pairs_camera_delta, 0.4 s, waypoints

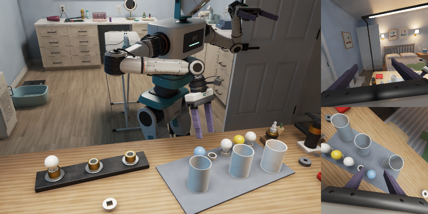R 178 101 1007, 18 97 16, -68 23 -69, 70. L 523 -446 1266, 35 51 -78, -93 13 -33, 128. Base. Camera 735, 2 -88 -48

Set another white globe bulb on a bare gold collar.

R: position x=+104 y=-1 z=+68 rotation rx=+13.1 ry=-22.1 rz=+0.9 | L: position x=+0 y=+0 z=+0 rotation rx=+0.0 ry=+0.1 rz=+0.0 | base forward=+0 left=+0 turn_left=+0.0
